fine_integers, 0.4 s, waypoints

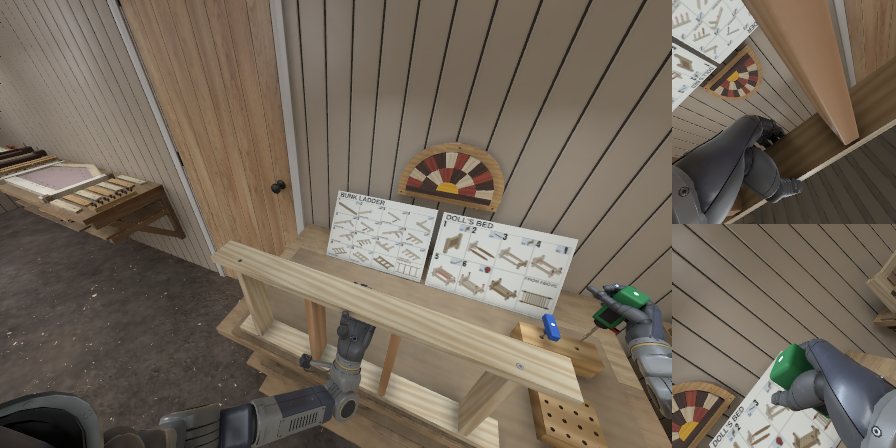R 653 -559 1109, 86 50 2, 50 -86 6, 1, tips 12 25 127, 23 46 112, 4 35 103, -11 44 115, -44 71 97. L 451 51 1154, 1 2 100, -98 19 0, 63, tips 15 -8 124, 21 -86 125, 4 -86 125, -13 -86 121, -27 -80 109. Base. Head 12 36. Camera 121 16 1604, 79 17 -59, 21 -98 0
65342,-55865,110932,-19040,-5765,-19841,86,1186,2480,12705,2250,4621,11217,390,3512,10326,-1139,4382,11494,-4393,7144,9736,45077,5129,115445,-139,188,13786,6291,1519,-822,12440,2141,-8607,12523,438,-8620,12528,-1251,-8615,12134,-2741,-8039,10911,0,0,0,2083,6282

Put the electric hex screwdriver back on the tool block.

65553,-56739,110574,-19229,-5462,-19915,0,1163,4990,12223,1850,3744,10667,173,2308,8875,-1060,4004,11302,-4393,7142,9732,44988,5030,115671,-119,198,13813,4780,1977,-7124,9738,2004,-4917,11678,473,-6554,12117,-1214,-7760,12122,-2745,-8070,10913,12,-13,5,2076,6287
